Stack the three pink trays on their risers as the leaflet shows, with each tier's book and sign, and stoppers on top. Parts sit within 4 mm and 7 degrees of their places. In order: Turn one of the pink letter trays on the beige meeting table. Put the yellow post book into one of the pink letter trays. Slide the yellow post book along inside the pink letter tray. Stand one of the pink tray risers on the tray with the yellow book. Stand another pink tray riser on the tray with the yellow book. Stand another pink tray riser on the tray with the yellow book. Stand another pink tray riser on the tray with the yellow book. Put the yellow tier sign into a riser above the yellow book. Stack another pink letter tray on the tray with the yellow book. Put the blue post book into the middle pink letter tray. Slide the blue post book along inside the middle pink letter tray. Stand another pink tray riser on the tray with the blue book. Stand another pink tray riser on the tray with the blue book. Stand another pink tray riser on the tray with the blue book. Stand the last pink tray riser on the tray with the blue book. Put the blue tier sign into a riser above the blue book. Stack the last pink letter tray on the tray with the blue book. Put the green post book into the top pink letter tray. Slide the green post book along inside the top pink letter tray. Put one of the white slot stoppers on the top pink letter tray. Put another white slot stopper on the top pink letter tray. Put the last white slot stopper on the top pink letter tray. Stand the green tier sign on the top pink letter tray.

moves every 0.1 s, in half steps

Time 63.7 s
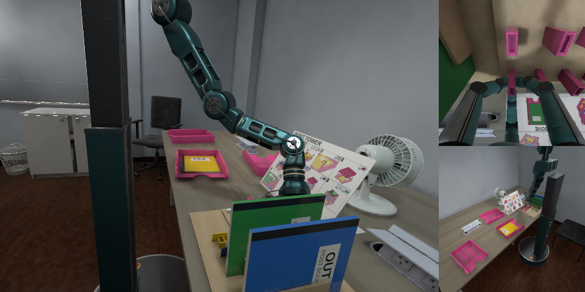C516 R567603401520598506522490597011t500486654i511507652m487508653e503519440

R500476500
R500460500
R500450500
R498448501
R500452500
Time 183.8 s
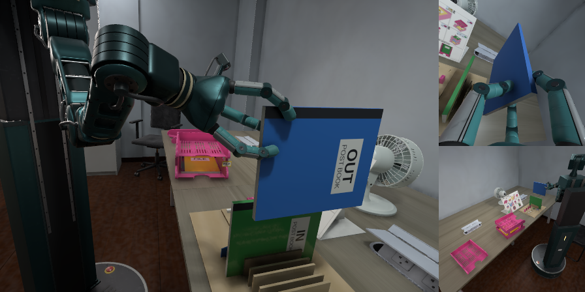C516 R525519346595532501507484401032t500496649i531518656m471517655e435528372

R486504582475480476500
R484508596470476473500
R483510605467474472500
R482510606468472474500
R480510604469474475500
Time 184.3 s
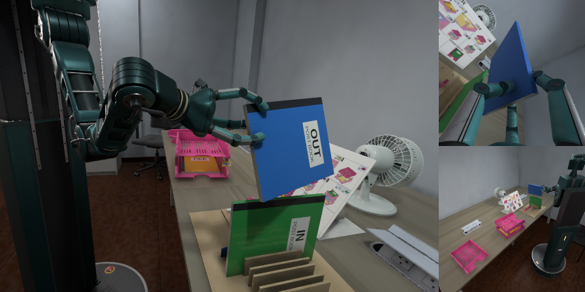C516 R521521372598514516521455413032t500496649i531518656m471517655e430541385

R479510603471474474500
R478512604472474476500
R476512602472474476500
R474514602475474476500
R471514601476474478500
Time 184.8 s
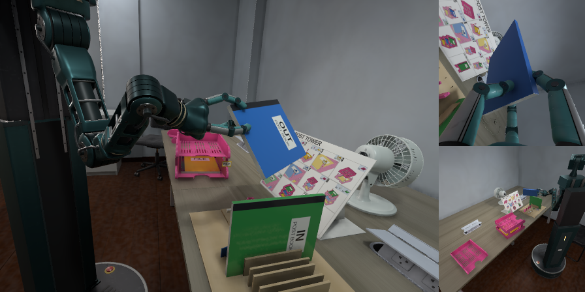C516 R515525399594502535527431433032t500496649i531518656m471517655e425550398

R471516601476474478500
R470516600478476477500
R466518598478476477500
R463520597479476478500
R463522597482476479500
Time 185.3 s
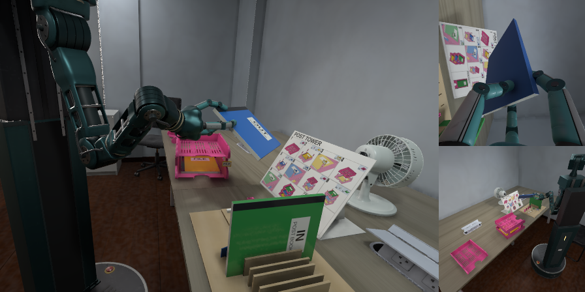C516 R507530425584496555525414455032t500496648i531518656m471517655e418556410

R462522596482476479500
R460522594480476477500
R458524594480474477500
R456524592483474478500
R455524591483474478500
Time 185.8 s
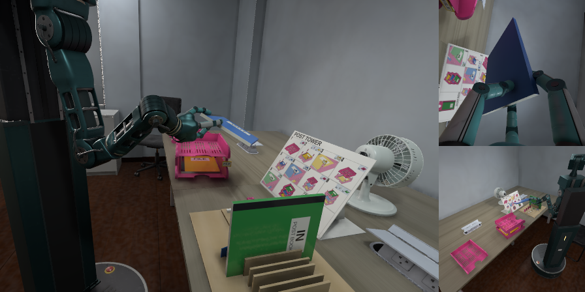C516 R496536450568493573516404476032t500496648i531518656m471517655e408560420

R454524592483472478500
R454526592483470478500
R455526591483470478500
R455526591484468475500
R454524589484466475500
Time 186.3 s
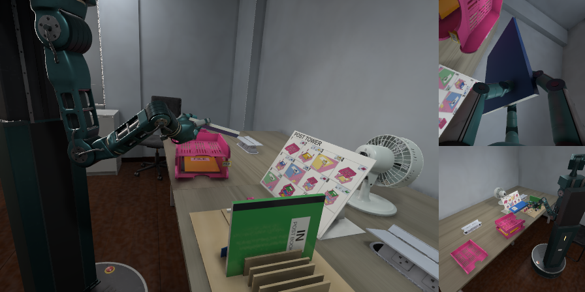C516 R484543474545495589501400494032t500496648i531518656m471517655e401561424

R454524586485466476500
R458524581486468478500
R466526565488472481500
R476528548492478486500
R486528525497488492500
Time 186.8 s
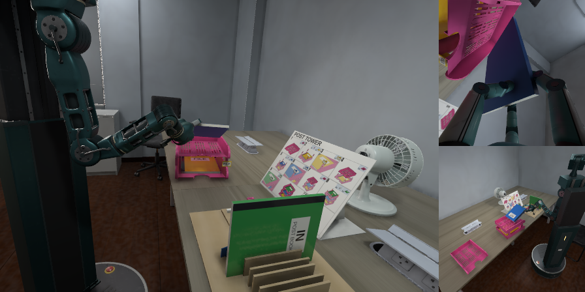C516 R475550492522501598485401505032t500496648i531518656m471517656e401561427

R494526509
R499516498
hold
hold
R500498500
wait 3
R500496500504500499500
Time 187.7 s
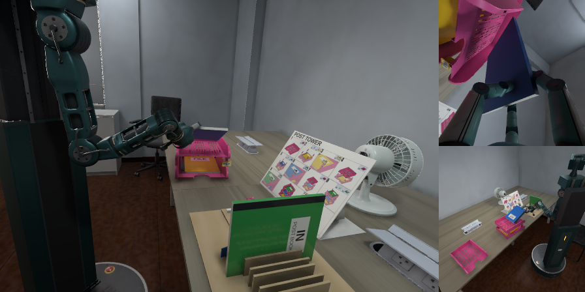C516 R475554492521502598485401505032t500496648i531518656m471517656e400561427

hold
R502496499
hold
hold
hold
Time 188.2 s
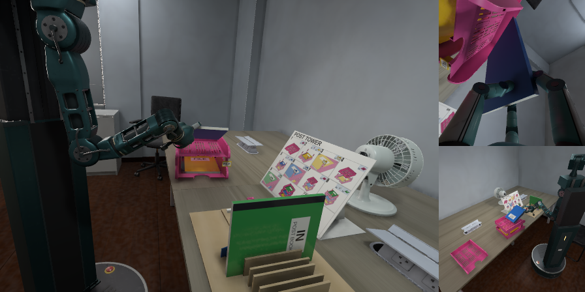C516 R475553492521501598485401504032t500496648i531518656m471517656e400561427

R499516498506500498500
R500534500509500498500
R498548501510500497500
R500550500512500496500
R499548498510500497500
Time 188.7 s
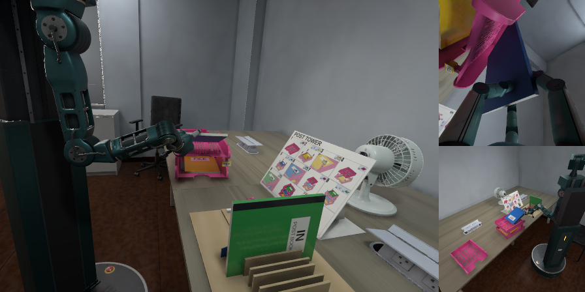C516 R475562492521495598484401499032t500496648i531518656m471517656e396561426

R500538500
R500532500
R499530498
R499530496501502502500
R498532494501502504500
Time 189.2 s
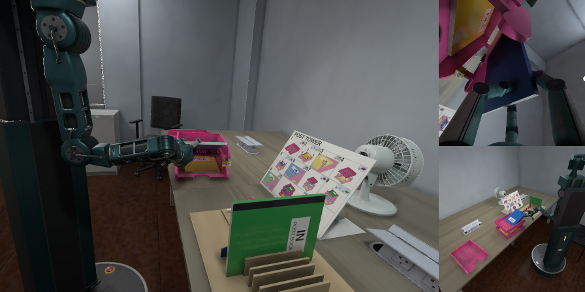C516 R475571492521494598484401497032t500496648i531518656m471517656e395561426

R500534493498504507500
R500536490494504509500
R501540492493504510500
R501540492492502509500
R501534494492502509500
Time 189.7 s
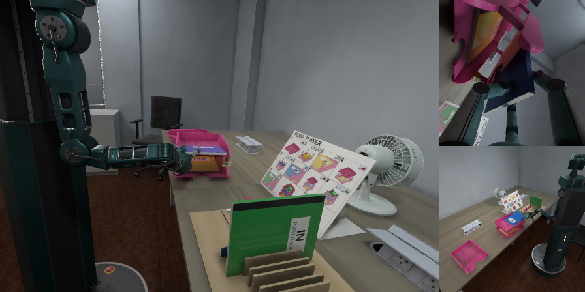C516 R475581489524499597492400501032t500495649i531518656m472516655e394561426

R500526497493502508500
R499516498
R500506500497500502500
hold
hold
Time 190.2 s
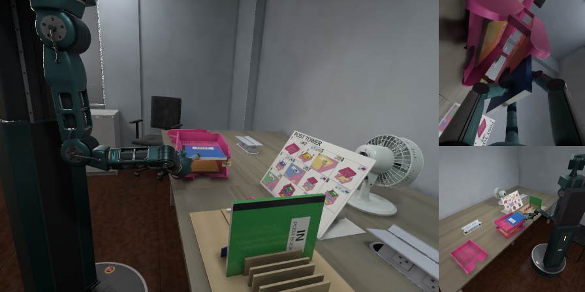C516 R475584489525503597496400504032t500494650i530517656m472516655e395561426

hold
hold
R500502500
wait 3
R498500501497500500500t500492498i513508500m487507500
Rt500491498
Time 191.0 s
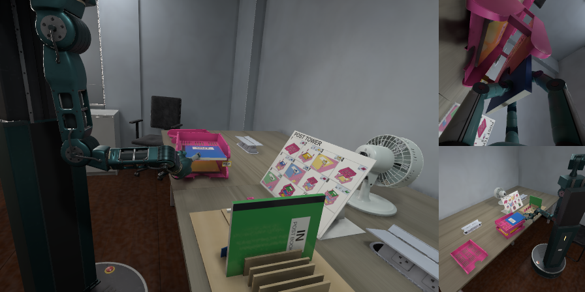C516 R475585489525503597496400505034t500493649i531518656m471517655e395561426

Rt500491497i514508500m486508500
R500500500500500500500t500488499i508505499m491505499
Rt500481503i500500498m498501498
Rt500477505i497498498m501499498
Rt500477505i496498498
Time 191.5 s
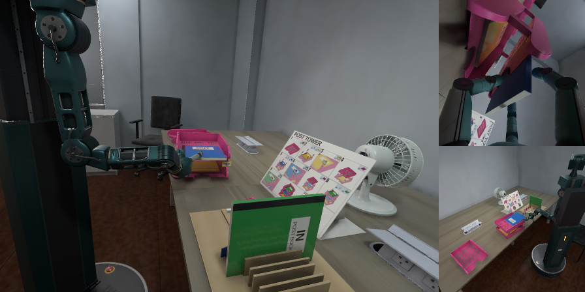C516 R475585489525504597495400505068t500469650i542524654m459524654e395561426

hold
Rt500492501
hold
hold
hold
R499500488
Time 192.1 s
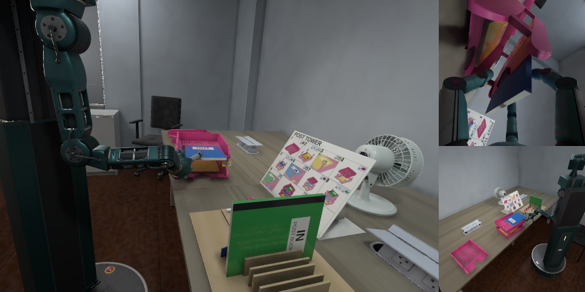C516 R475585489525504597495400505076t500454653i540523653m460523653e395561426

R496500475
R497500462
R503498458500498500500
R523494463494490502500
R541490472488478504500
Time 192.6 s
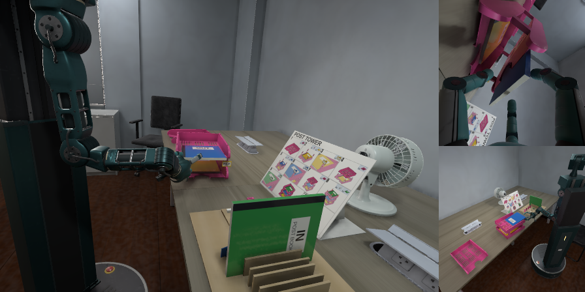C516 R476584481522505597496400506076t500454653i540523653m460523653e397561425

R553492481482468503500
R555500484480464503500
R555504487476464505500
R550506487476466505500
R543506491478474504500
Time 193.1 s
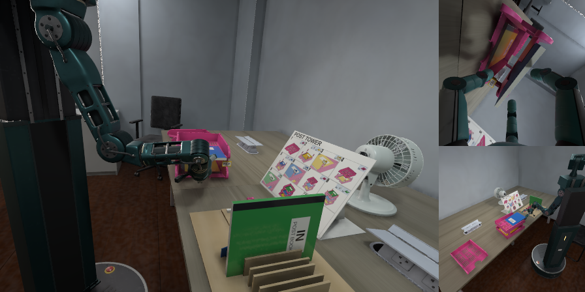C516 R489585476493523597495403522076t500454653i540523653m460523653e426554425

R532506493481484504500
R518504497
R504502499494498499500
hold
R500498500
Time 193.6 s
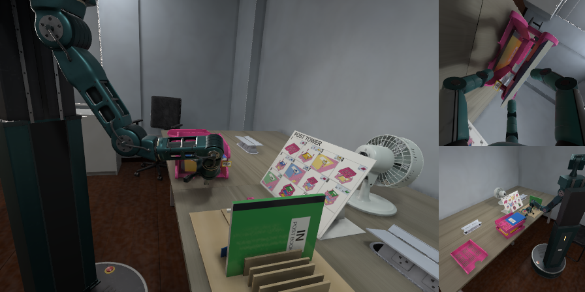C516 R493586475485531594495405531076t500454653i540523653m460523653e434550426

hold
hold
hold
hold
R494502519
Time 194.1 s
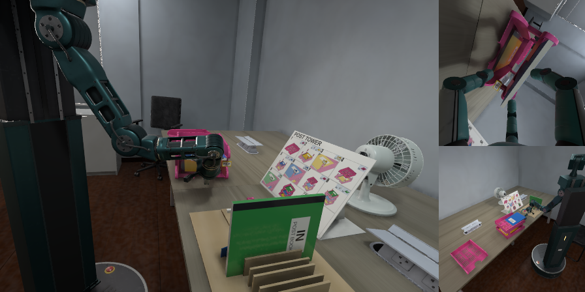C516 R493586475485531594495405531076t500454653i540523653m460523653e434550426

R491502539
R489504553
R492504556
R490504557i500500499m500500499
R492502556
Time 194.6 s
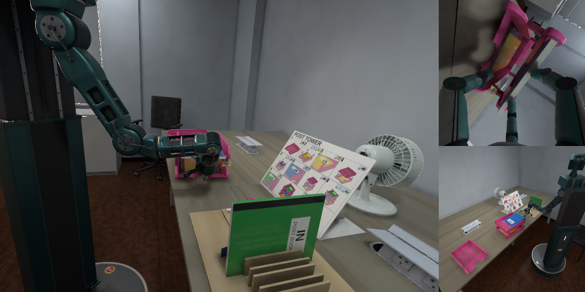C516 R491587487485531594495405531076t500454653i540523653m460523653e433551430

R492502556
R492504556
R493506550i500500501
R494506539m500500501
R497504522
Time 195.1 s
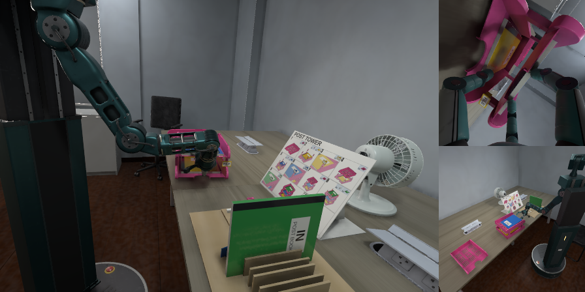C516 R489588500485531594495405531076t500454653i540523653m460523652e433551435

hold
R500500500
Ri500500499
hold
hold
R498502511
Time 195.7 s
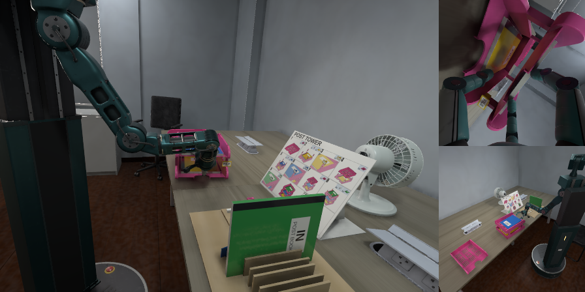C516 R489588502485531594495405531076t500454653i540523652m460523653e432551436

R497504522m500500499
R495506531
R495508531
R494508529i500500501
R498506527
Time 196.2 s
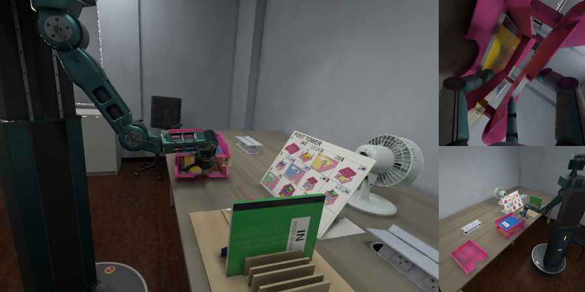C516 R488590509485531594495405531076t500454653i540523652m460523652e433550439

R498504524
R497504522
R496504521
R497504520
R500502513i499499499
